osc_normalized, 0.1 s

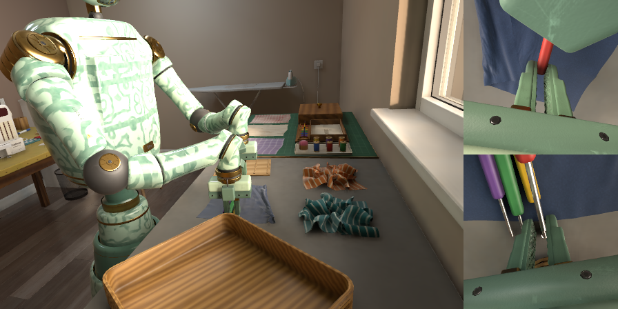R 441 -98 15, 0 0 -100, 99 15 0, 14. L 427 60 63, 0 0 -100, -99 -13 0, 10. Base. Camera 670 -792 454, -28 90 -33, 96 27 -8

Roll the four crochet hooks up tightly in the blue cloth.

[-0.004, 0.002, 0.002, 0.000, 0.000, 0.000, 0.81, 0.000, 0.000, 0.000, 0.000, 0.000, 0.000, 0.86, 0.000, 0.000, 0.000]
